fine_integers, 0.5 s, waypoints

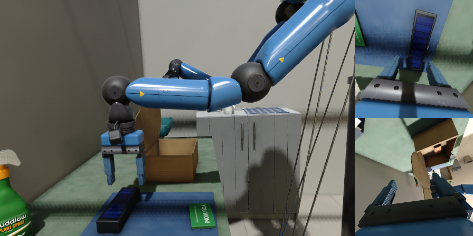R 624 -194 236, 27 70 -66, -93 36 0, 94. L 663 275 82, 1 -1 -100, 100 -5 1, 70. Base. Camera 479 854 329, 8 -98 -16, -100 -7 -6
62382,-19427,23649,-13420,19510,6074,9400,66284,27525,8218,22683,21533,-99,7029,0,0,0

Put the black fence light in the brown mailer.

62341,-19446,23668,-13421,19503,6080,9400,66932,28120,7935,22793,21610,25,7029,-12,-8,3
